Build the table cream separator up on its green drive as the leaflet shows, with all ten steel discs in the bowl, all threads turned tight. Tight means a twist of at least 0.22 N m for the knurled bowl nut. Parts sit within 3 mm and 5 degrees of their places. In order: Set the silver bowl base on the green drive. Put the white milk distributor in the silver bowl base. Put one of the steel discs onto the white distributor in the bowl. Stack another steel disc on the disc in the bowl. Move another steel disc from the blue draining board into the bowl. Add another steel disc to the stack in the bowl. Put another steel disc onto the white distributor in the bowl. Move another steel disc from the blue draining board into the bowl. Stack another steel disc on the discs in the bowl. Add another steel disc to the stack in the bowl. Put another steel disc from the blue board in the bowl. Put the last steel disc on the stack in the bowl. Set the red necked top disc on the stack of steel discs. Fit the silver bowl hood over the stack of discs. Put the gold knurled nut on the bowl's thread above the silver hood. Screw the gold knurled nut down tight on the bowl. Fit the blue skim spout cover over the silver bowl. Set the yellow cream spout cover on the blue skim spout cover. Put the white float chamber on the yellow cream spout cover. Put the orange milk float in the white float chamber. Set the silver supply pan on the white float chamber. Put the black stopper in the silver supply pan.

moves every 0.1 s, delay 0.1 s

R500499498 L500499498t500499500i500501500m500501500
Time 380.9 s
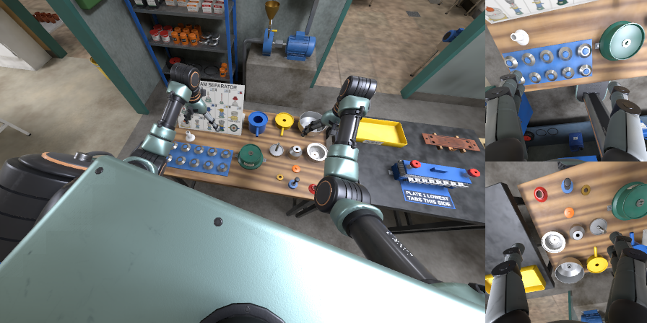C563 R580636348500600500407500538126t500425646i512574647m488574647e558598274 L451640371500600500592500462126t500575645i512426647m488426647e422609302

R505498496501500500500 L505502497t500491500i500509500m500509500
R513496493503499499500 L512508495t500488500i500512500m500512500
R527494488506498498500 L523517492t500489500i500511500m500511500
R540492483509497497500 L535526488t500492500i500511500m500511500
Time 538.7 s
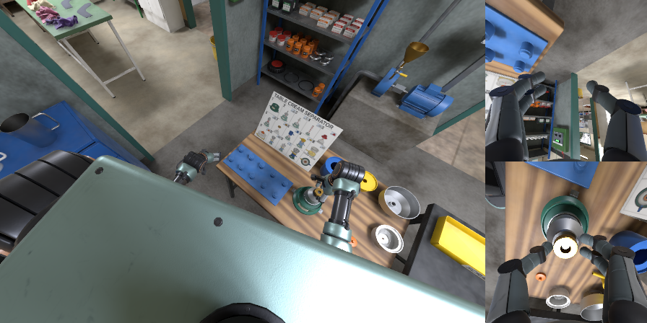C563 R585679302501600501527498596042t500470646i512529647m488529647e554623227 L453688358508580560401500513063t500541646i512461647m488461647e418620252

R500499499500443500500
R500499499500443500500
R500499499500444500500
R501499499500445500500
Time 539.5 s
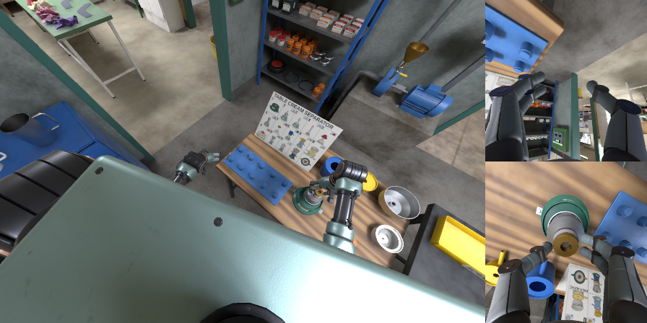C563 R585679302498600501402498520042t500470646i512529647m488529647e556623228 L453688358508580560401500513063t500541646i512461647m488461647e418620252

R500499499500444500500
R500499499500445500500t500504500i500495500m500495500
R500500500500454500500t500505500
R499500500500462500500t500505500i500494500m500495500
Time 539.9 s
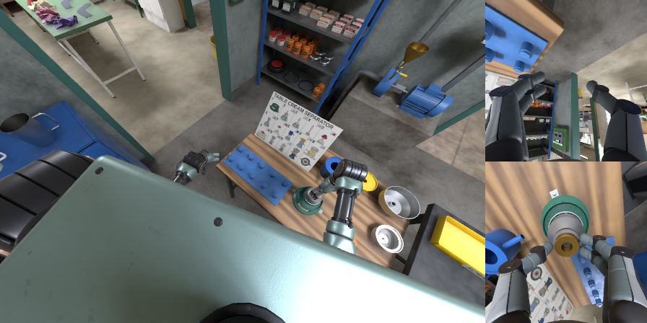C563 R585679302498600499422498438036t500473646i512526647m488526647e557623229 L453688358508580560401500513063t500541646i512461647m488461647e418620252

R499499499500475500500t500505500i500494500m500495500
R500498499500485500500t500501500i500499500m500499500
R500499499500499500500t500506498i500495498m500496499
R500499499500513500500t500511496i500491497m500493497
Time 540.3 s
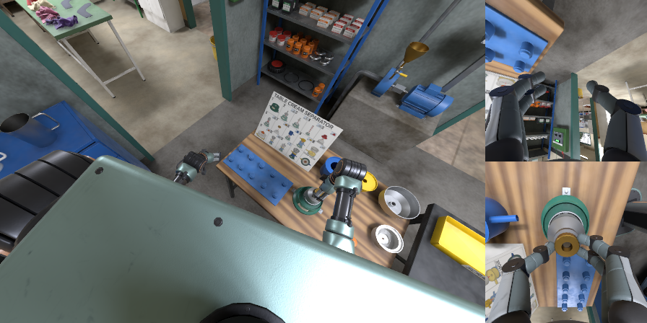C563 R585679302498600498438498422031t500475646i512525647m488523647e556623229 L453688358508580560401500513063t500541646i512461647m488461647e418620252

R500499499501533500500t500514495i500489496m500490496
R500499499501550500500m500491497
R500499499500557500500t500513496i500489497m500490498
R500498499500559500500m500491498
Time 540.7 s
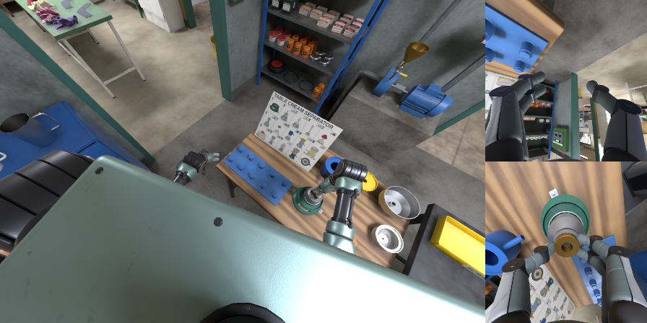C563 R585679302498600500407498464029t500477645i512523646m488522646e556623228 L453687358508580560401500513063t500541646i512461647m488461647e418620252

R500498499500559500500
R499499499500559500500
R499499499500560500500
R499499499500559500500t500515495i500489497m500491497
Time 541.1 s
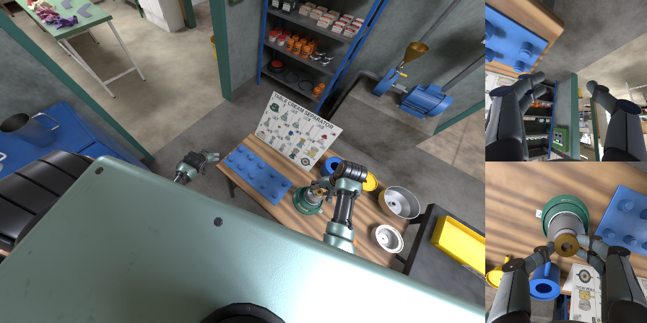C563 R585679302499600501417498556029t500476645i512523646m488521646e556623228 L453687358508580560401500513063t500541646i512461647m488461647e418620252

R499499499500560500500t500517494i500488496m500489496
R498499499500560500500t500519493i500486496m500488496
R498499500501558500500t500520493m500487496
R498499500501559500500
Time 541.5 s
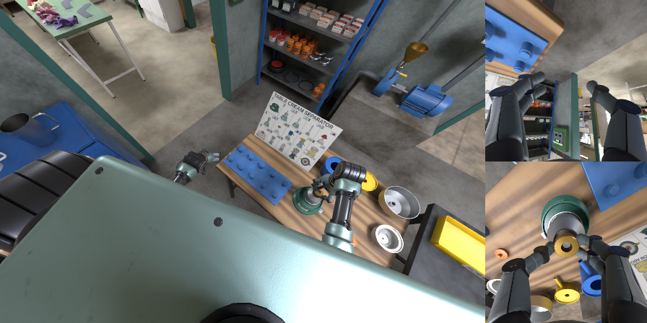C563 R585679302500600502479499598028t500476645i512523646m488521646e555623227 L453687358508580560401500513063t500541646i512461647m488461647e418620252

R498498500500560500500
R498499501500560500500
R499499501501560500500
R499499501501558500500
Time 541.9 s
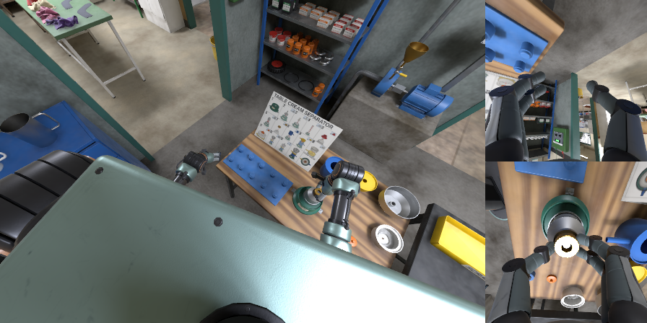C563 R585679302502600501561498579028t500477645i512523646m488521646e554623228 L453687358508580560401500513063t500541646i512461647m488461647e418620252

R499499501500559500500
R499499501500560500500
R500499501501559500500
R500499501501559500500
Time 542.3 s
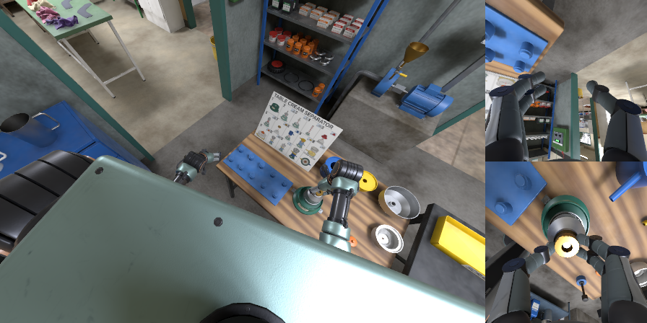C563 R585679302502600499600498505028t500477645i512523646m488521646e554623229 L453688358508580560401500513063t500541646i512461647m488461647e419620252

R501499501500559500500
R501499501500560500500
R501499501500559500500
R501499500500558500500
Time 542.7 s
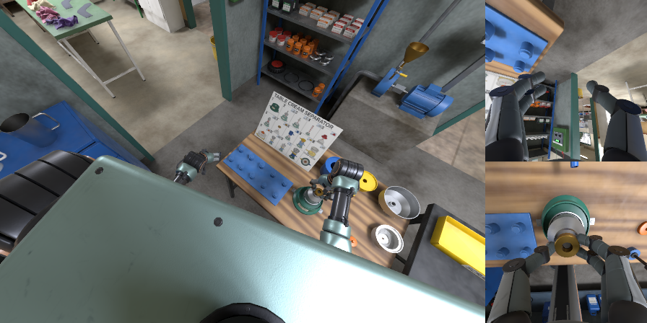C563 R585679302501600498568498427028t500477645i512523647m488521646e555623230 L453688358508580560401500513063t500541646i512461647m488461647e419620252

R501499500500559500500
R501499500500554500500
R501499499500536500500t500513495i500489496m500491497
Rt500515495i500488497m500489497
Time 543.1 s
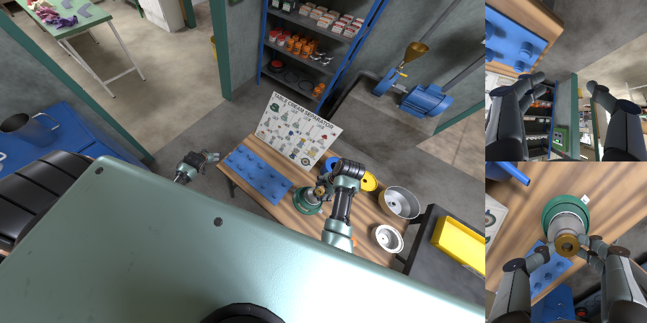C563 R585679302499600498492498400028t500477645i512523647m488522646e556623230 L453688358508580560401500513063t500541646i512461647m488461647e418620252

Rt500513496i500489497m500491498
hold
R500499499500501499500t500510497i500492498m500493498
R500499499500503499500t500503499i500497499m500497499
R500499499501504500500t500499500i500501500m500501500
